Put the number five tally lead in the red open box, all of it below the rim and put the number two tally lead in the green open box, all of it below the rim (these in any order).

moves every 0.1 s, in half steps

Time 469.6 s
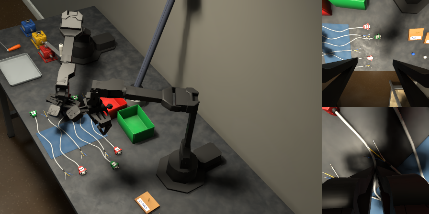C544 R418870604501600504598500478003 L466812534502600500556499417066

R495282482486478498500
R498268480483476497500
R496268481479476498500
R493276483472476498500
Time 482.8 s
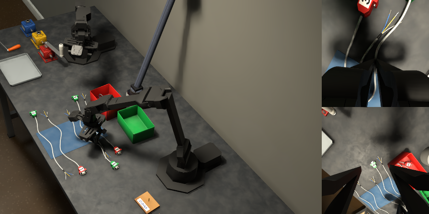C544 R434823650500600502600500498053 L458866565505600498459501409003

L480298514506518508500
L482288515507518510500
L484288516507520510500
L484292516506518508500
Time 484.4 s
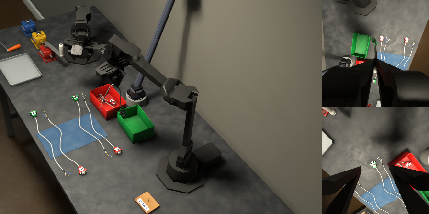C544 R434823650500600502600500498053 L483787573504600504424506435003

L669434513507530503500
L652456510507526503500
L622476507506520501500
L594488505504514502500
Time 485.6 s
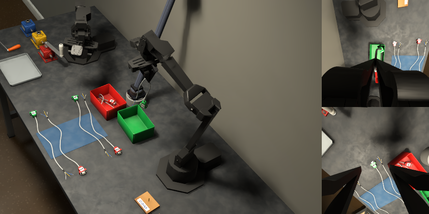C544 R434823650500600502600500498053 L511781576505600506415507448003

hold
hold
hold
hold
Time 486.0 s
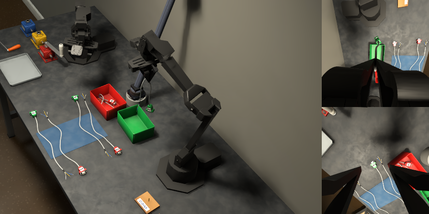C544 R434823650500600502600500498053 L511781576505600506415507448003

hold
hold
hold
hold
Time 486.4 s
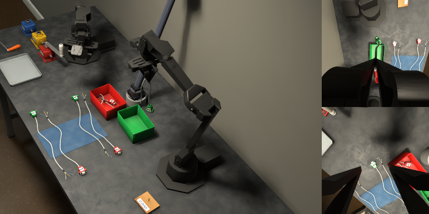C544 R434823650500600502600500498053 L511781576505600506415507448003

hold
hold
hold
hold
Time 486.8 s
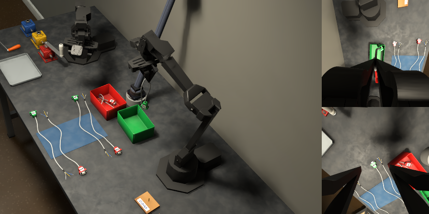C544 R434823650500600502600500498053 L511781576505600506415507448003

hold
hold
hold
hold
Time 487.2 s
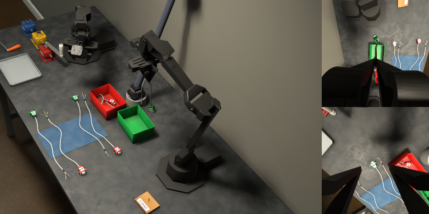C544 R434823650500600502600500498053 L511781576505600506415507448003

hold
hold
hold
hold
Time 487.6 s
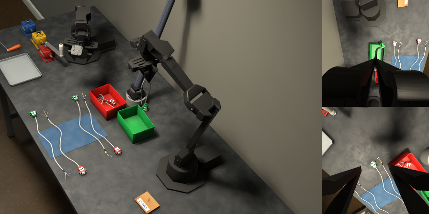C544 R434823650500600502600500498053 L511781576505600506415507448003

hold
hold
hold
hold
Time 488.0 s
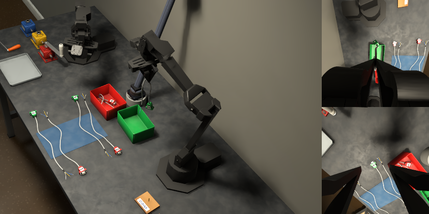C544 R434823650500600502600500498053 L511781576505600506415507448003

hold
hold
hold
hold
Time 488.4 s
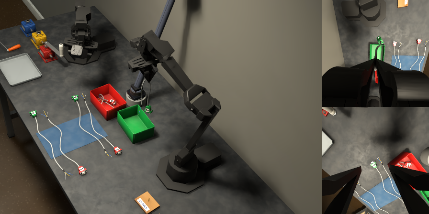C544 R434823650500600502600500498053 L511781576505600506415507448003

hold
hold
hold
hold
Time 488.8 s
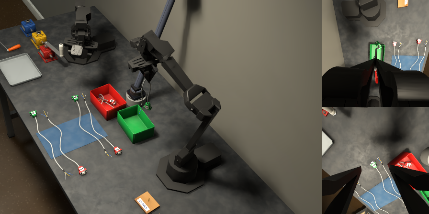C544 R434823650500600502600500498053 L511781576505600506415507448003

hold
hold
hold
hold
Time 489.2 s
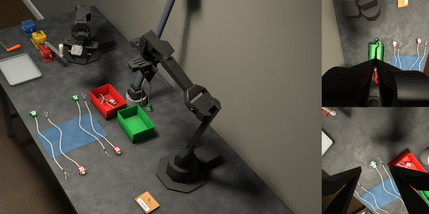C544 R434823650500600502600500498053 L511781576505600506415507448003

hold
hold
hold
hold
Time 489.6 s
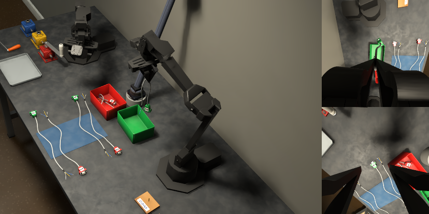C544 R434823650500600502600500498053 L511781576505600506415507448003

hold
hold
hold
hold
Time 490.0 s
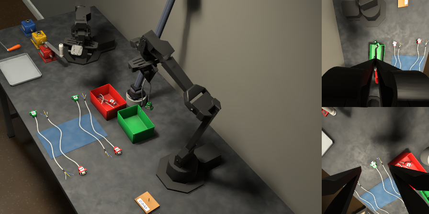C544 R434823650500600502600500498053 L511781576505600506415507448003

hold
hold
hold
hold
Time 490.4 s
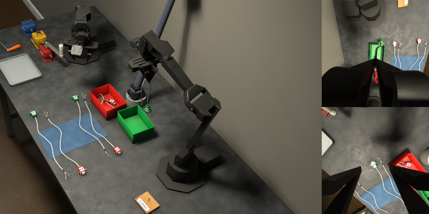C544 R434823650500600502600500498053 L511781576505600506415507448003

hold
hold
hold
hold
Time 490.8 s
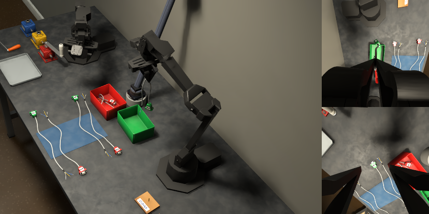C544 R434823650500600502600500498053 L511781576505600506415507448003

hold
hold
hold
hold
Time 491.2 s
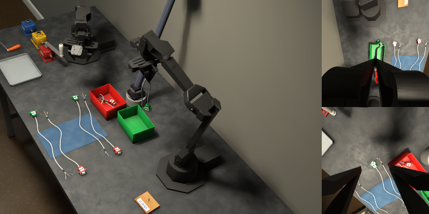C544 R434823650500600502600500498053 L511781576505600506415507448003

hold
hold
hold
hold
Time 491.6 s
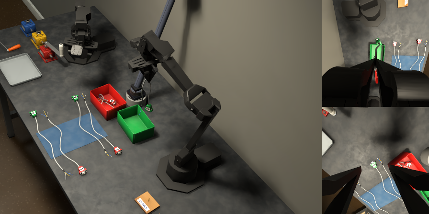C544 R434823650500600502600500498053 L511781576505600506415507448003

hold
hold
hold
hold
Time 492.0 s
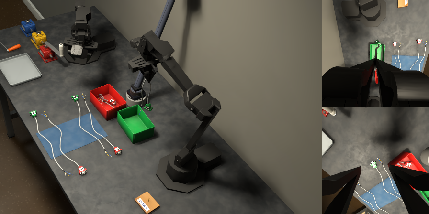C544 R434823650500600502600500498053 L511781576505600506415507448003

hold
hold
hold
hold
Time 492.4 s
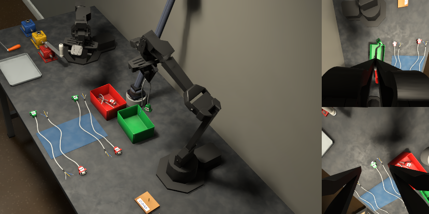C544 R434823650500600502600500498053 L511781576505600506415507448003

hold
hold
hold
hold
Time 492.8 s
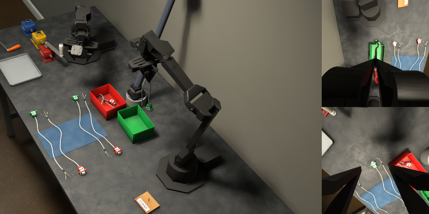C544 R434823650500600502600500498053 L511781576505600506415507448003

hold
hold
L506522498
L508550494502498503500
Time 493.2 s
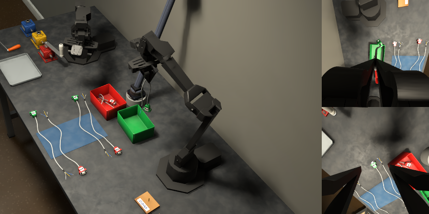C544 R434823650500600502600500498053 L511783576505600506415507448003

L514580485
L521594471
L527604462
L524606458
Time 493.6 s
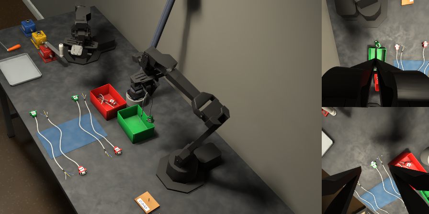C544 R434823650500600502600500498053 L514798572504600506415507448003

L513596474
L498578497
L474554533502500499500
L459536563
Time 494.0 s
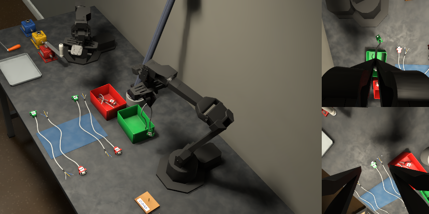C544 R434823650500600502600500498053 L513811572505600506415507447003

L455536588508502494500
L457540602519502492500
L463548607526502489500
L467554606528502485500
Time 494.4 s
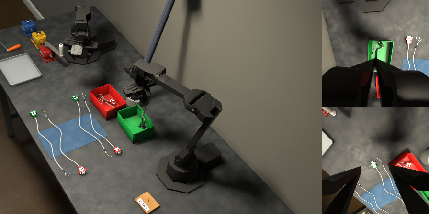C544 R434823650500600502600500498053 L507820587511598513416517449003

L471552608528498480500
L472548613525492477500
L469540615522482472500
L468534611515474470500
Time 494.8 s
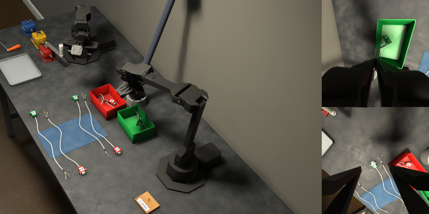C544 R434823650500600502600500498053 L502830603524594525423534447003

L473532573504468478500
L478536525493468490500
L488538472483468507500
L496546432475470520500
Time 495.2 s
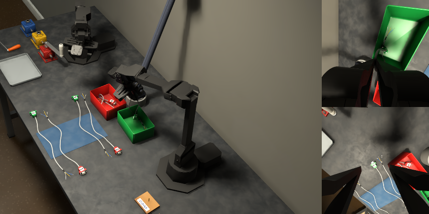C544 R434823650500600502600500498053 L499838606526594524436535432003

L510552410475474523500
L520552407478480525500
L530558410483484522500
L532566416489490520500
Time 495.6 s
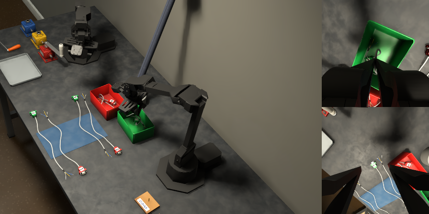C544 R434823650500600502600500498053 L503848591513598513442519421003

L527578437493498515500
L513590459494504509500
L499592481496508505500
L491590494497510502500
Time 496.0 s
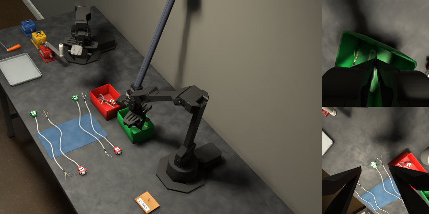C544 R434823650500600502600500498053 L506863585509599510439513422003

L490564500
hold
L493512500501502502500
hold
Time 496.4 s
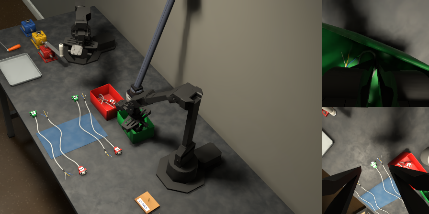C544 R434823650500600502600500498053 L505869585509599509437512423003

hold
L497498500501500502512
hold
hold
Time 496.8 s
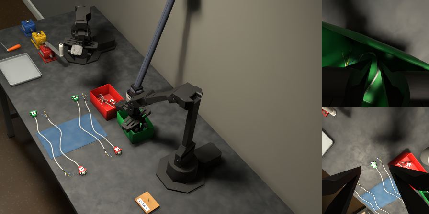C544 R434823650500600502600500498053 L505869585509599509437512424015

hold
L498494501
L498476501
L498450504
